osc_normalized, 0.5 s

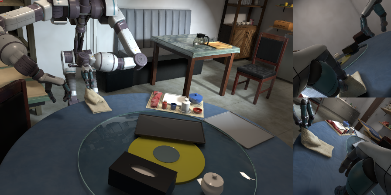R 742 -350 140, 3 14 -99, 20 97 15, 36, tips 21 30 153, 30 86 154, 6 86 154. L 546 -118 99, 57 -1 -82, -82 2 -57, 0, tips 22 -46 154, 31 -65 156, 6 -61 154. Base. Camera 2048 -608 794, -76 48 -43, 49 86 9

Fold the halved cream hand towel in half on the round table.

[0.000, 0.000, 0.000, 0.000, 0.000, 0.000, 0.39, 0.000, 0.000, 0.000, 0.000, 0.000, 0.000, 0.000, 0.000, 0.000, -0.095, -0.002, -0.102, -0.005, -0.165, 0.000, 1.00, 0.000, 0.000, 0.000, 0.000, 0.000, 0.000, 0.000, 0.000, 0.000, 0.000, 0.000, 0.000]
